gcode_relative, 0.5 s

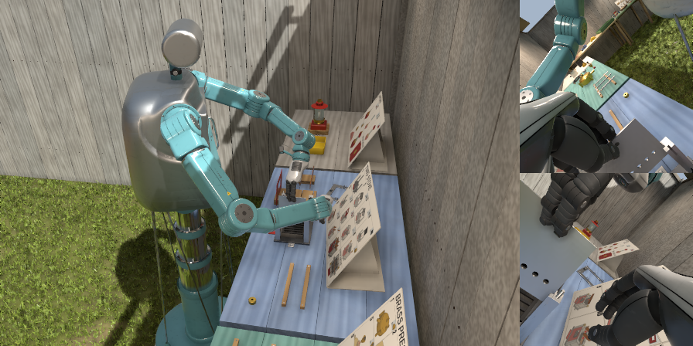R 495 -172 142, 17 30 -94, 47 81 34, 20, tips 15 29 125, 23 65 126, 6 64 126. L 388 -116 201, -6 -12 -99, 40 91 -13, 0, tips 14 -41 123, 23 -52 125, 6 -50 125. Base. Camera 107 -1424 1073, 11 86 -50, 99 -14 -3

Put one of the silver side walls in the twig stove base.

T1 G91 G1 X0.0 Y0.0 Z0.0 A0.0 B0.0 C0.0 S20.5
T2 G91 G1 X0.1 Y0.1 Z-61.5
